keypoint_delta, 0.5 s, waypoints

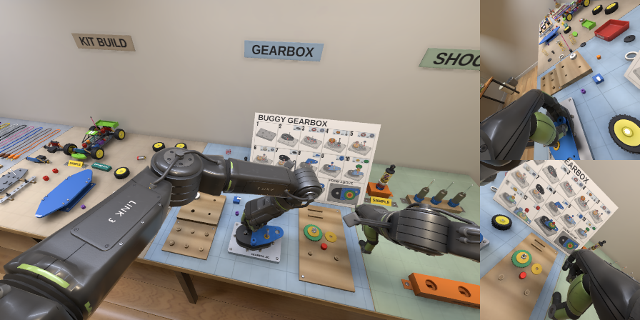R 314 516 294, 0 100 -1, 21 1 98, 28, tips 16 17 107, 16 77 107, 6 43 74, -10 40 66, -21 39 59. L 51 564 358, 1 100 0, 100 -1 -5, 9, tips 14 -36 123, 23 -60 125, 5 -59 124, -10 -41 57, -21 -41 52. Base. Camera 627, 0 65 76, 100 0 0

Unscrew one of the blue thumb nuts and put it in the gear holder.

R499499500501501505499500497t500500500i500500500m500500500l500500500 L500501500481500522519500484t503487496i499506498m500505497r499499499l500498498 B500500500
